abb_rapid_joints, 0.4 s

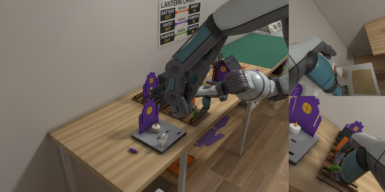R joints 52 40 -42 130 4 -100 66, 645 -185 62, 20 -8 -98, 92 -33 22, 18, tips 21 38 153, 30 77 154, 6 77 154. L joints 43 91 26 110 94 -97 21, 504 545 524, 0 0 -100, -100 0 0, 119, tips 21 14 152, 30 -130 154, 6 -130 154. Torso joints 470. Base. Camera 528 810 667, 31 -83 -47, -94 -34 -2
T_ROB_R: MoveAbsJ [52.4,39.6,-42.0,129.8,3.6,-100.3,65.9], vmax, fine, tool0;
T_ROB_R: g_MoveTo 18.3;
T_ROB_R: Set_thumb [21.0,38.4,152.9];
T_ROB_R: Set_index [29.7,77.0,154.3];
T_ROB_R: Set_middle [5.7,77.0,153.8];
T_ROB_L: MoveAbsJ [43.4,90.9,25.8,110.4,93.7,-97.3,21.0], vmax, fine, tool0;
T_ROB_L: g_MoveTo 119.0;
T_ROB_L: Set_thumb [21.4,13.5,151.9];
T_ROB_L: Set_index [29.9,-129.6,153.6];
T_ROB_L: Set_middle [5.8,-130.1,154.5];
Set_torso [469.9];
Set_base [0.0,0.0,0.0];

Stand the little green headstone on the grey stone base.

T_ROB_R: MoveAbsJ [52.1,39.8,-42.0,129.7,3.5,-99.9,66.0], vmax, fine, tool0;
T_ROB_R: g_MoveTo 15.5;
T_ROB_R: Set_thumb [21.0,40.4,152.9];
T_ROB_R: Set_index [29.7,75.0,154.3];
T_ROB_R: Set_middle [5.7,75.0,153.9];
T_ROB_L: MoveAbsJ [43.4,90.9,25.7,110.4,93.7,-97.3,21.0], vmax, fine, tool0;
Set_base [0.0,-0.1,0.0];
